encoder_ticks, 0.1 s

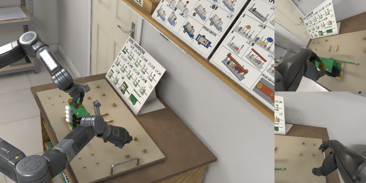R joints 122 68 -112 106 -105 51 -106, 563 -304 162, 14 40 -91, 94 -34 0, 69, tips 15 5 124, 24 89 125, 6 89 125, -10 41 66, -21 39 60. L joints 119 -2 -96 84 82 -107 123, 485 -53 195, 0 0 -100, -74 -67 0, 12, tips 15 -29 124, 16 -66 125, 6 -45 63, -10 -42 56, -22 -42 51. Torso joints 214. Base. Camera 64 -1255 1157, 43 70 -56, 88 -46 9
3432,2818,769,3256,851,2625,843,69,15,5,124,24,89,125,6,89,125,-10,41,66,-21,39,60,3400,2022,950,3007,2985,832,3451,12,15,-29,124,16,-66,125,6,-45,63,-10,-42,56,-22,-42,51,214,0,0,2048

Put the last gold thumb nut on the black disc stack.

3435,2819,771,3258,853,2628,842,70,15,4,124,24,89,125,6,88,125,-10,41,66,-21,39,59,3389,2016,937,3013,2979,843,3474,0,16,-38,121,17,-58,123,6,-45,63,-10,-42,57,-21,-42,51,213,0,0,2048
